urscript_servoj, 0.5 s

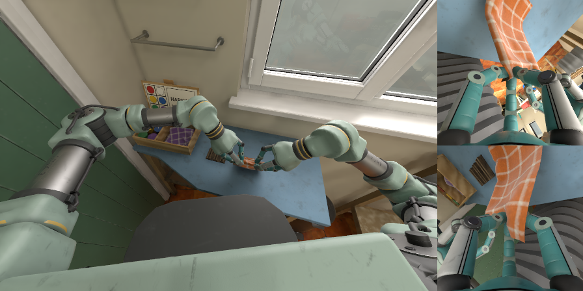R joints 25 59 -25 140 -129 92 29, 358 -182 159, 22 55 -80, -97 0 -26, 4, tips 0 -12 145, 7 4 144, -9 3 144. L joints 80 16 -89 105 -105 70 17, 384 -115 159, -21 -53 -82, 70 -67 25, 4, tips 0 11 145, 8 -4 144, -9 -3 145. Torso joints 375. Base. Head -6 52. Camera 101 -10 623, 61 -6 -79, -10 -100 0
servoj([0.4386, 1.0233, -0.4423, 2.4507, -2.2560, 1.6071, 0.5068]) # right
rq_move(248) # right
set_thumb([0.000, -0.012, 0.145]) # right
set_index([0.007, 0.004, 0.144]) # right
set_middle([-0.009, 0.003, 0.144]) # right
servoj([1.3882, 0.2800, -1.5447, 1.8336, -1.8267, 1.2204, 0.3042]) # left
rq_move(248) # left
set_thumb([0.000, 0.011, 0.145]) # left
set_index([0.008, -0.004, 0.144]) # left
set_middle([-0.009, -0.003, 0.145]) # left
set_torso([0.375])
set_base([0.000, 0.000, 0.0000])
set_head([-0.0999, 0.9017])

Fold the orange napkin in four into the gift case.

servoj([1.0451, 0.8914, -0.6484, 2.3393, -2.2257, 2.0113, 0.4660]) # right
rq_move(255) # right
set_thumb([0.000, 0.000, 0.138]) # right
set_index([-0.007, -0.004, 0.134]) # right
set_middle([0.006, -0.003, 0.135]) # right
servoj([1.6871, 0.2157, -1.5221, 1.7407, -1.7436, 1.4507, 0.2281]) # left
rq_move(255) # left
set_thumb([0.000, 0.008, 0.143]) # left
set_index([0.002, -0.001, 0.141]) # left
set_middle([-0.003, -0.001, 0.141]) # left
set_base([0.000, 0.000, 0.0003])
